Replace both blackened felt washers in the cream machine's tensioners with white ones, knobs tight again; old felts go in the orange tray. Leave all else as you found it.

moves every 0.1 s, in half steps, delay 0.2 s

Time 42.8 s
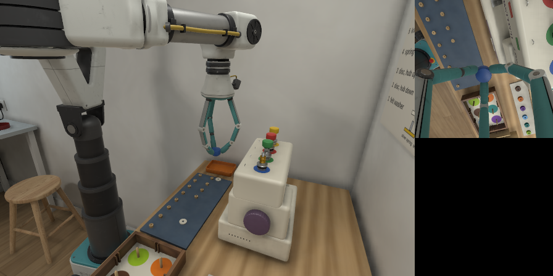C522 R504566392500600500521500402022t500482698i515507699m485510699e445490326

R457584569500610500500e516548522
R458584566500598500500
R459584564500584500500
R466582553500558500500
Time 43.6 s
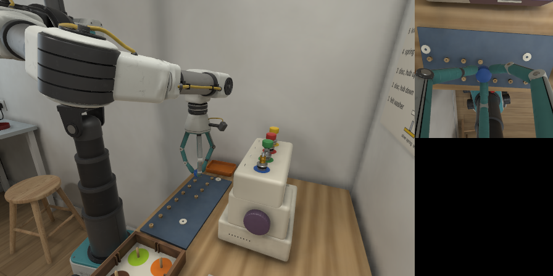C522 R490596413499600500421499439022t500482698i515507699m485509699e452507336

hold
R499500503t500508498
hold
hold
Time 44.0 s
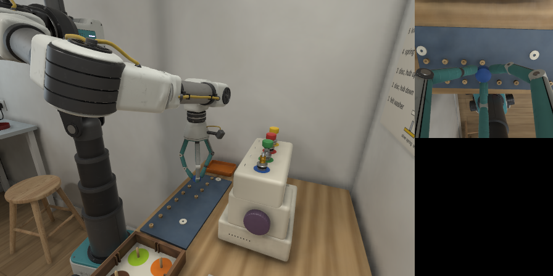C522 R490601415499600500419499441023t500482699i515508699m484509699e452510337

hold
hold
R501498502
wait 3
R495518504
R494538507
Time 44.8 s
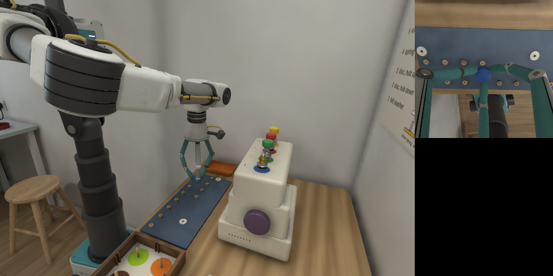C522 R490601414499600500419500441023t500482699i515508699m484509699e452510337

R494562507
R494570507
R495564504501500497500i489494496m513494495
R496548501t500506498i492495497m510495497
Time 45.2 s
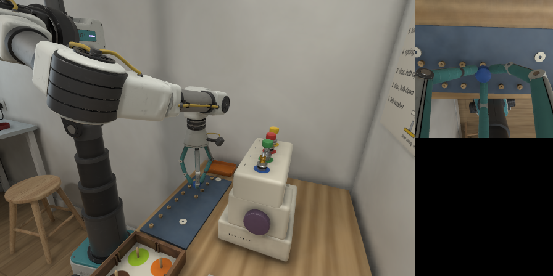C522 R489607415499600500419499441023t500482699i515508699m484509699e452513338

R498524501t500502499i497498499m503498499
Rt500499500i500501500m499500500
R499500503t500499500i501501500m498500500
Rt500498500i501501500m498501500
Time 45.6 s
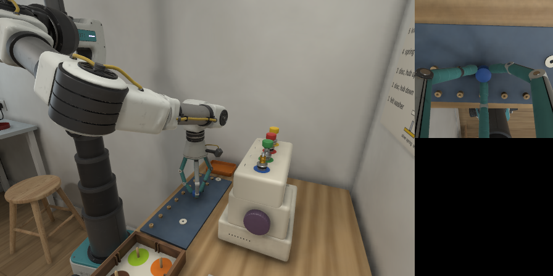C522 R489617415500600501419500441024t500481699i516507699m484509699e451518339

R499498503t500498500i502501500m498501500
Rt500497500i502501500m498501500
Rt500499500i503502500m498501500
Rt500499500i502502500m499501500
Rt500499501i502502500
hold
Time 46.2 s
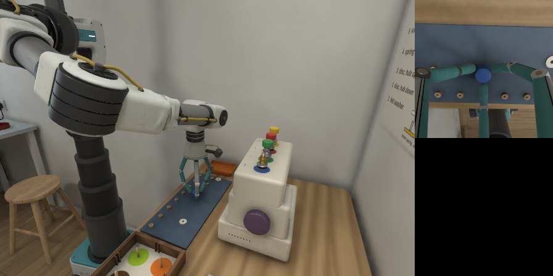C522 R489617415500600501419501441032t500477699i519510699m480511699e451518339

hold
R499470503
R500442500
R504418494
R506408487t500503500i497499500m502499500e498450477
R521398469t500505500i496498500m504498500e493440470
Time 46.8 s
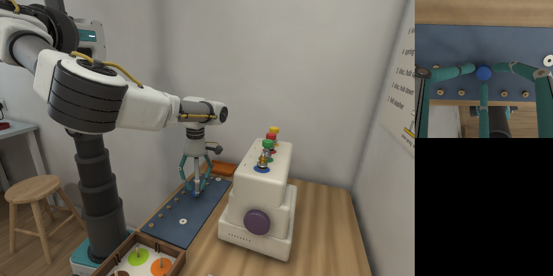C522 R489613415501600501419501441034t500476700i521512699m480511699e451516338

R533392450t500505500i496498500
R540390434t500504499i495497499m505497499
R542388429t500501500i499499500m501499500
R545388430
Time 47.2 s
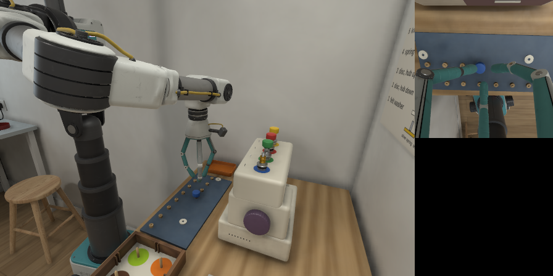C522 R493596410501600501419501441026t500481700i517510699m483510699e450507333

R545388430
R545388430
R545388430
R547390432
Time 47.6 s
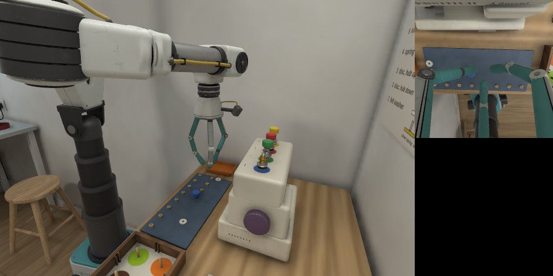C522 R501576397500600501419501441023t500482700i516509699m484509699e446497327

R552394432
R566408431
R582426432
R598454436498500501500
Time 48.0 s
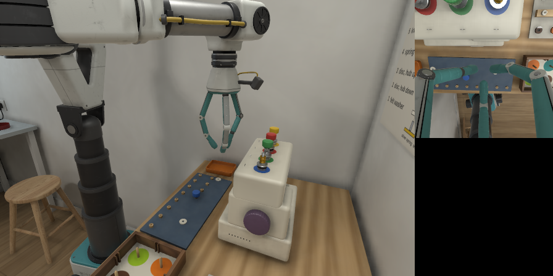C522 R509557384500600501419501441023t500482700i516509699m484509699e443488324

R602480448
R579510465
R548534480
R521550492
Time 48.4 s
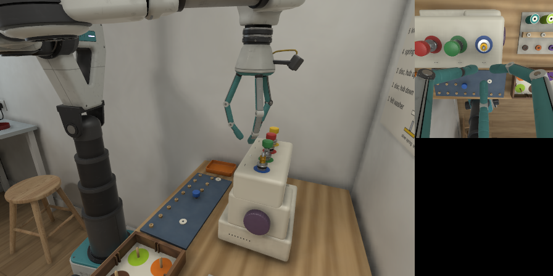C522 R523548373499600501419500441023t500482700i516509699m484509699e448484329

R506552498
R499544503
R497534503
R497518503
